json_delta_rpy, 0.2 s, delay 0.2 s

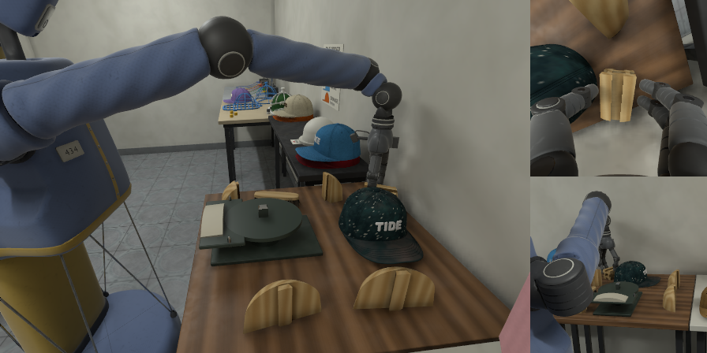R 996 92 64, -2 -6 -100, 39 92 -6, 67, tips 0 -46 177, 15 44 178, -15 44 178. Base. Camera 723 -715 469, -7 90 -42, 100 7 -3

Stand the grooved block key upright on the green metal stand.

{"arm": {"position": {"x": 0.0, "y": -0.7, "z": -3.1}, "grip": 0.37, "index": {"index_x": 0.0, "index_y": -1.9, "index_z": 0.0}, "middle": {"middle_x": 0.0, "middle_y": -1.9, "middle_z": 0.0}}}
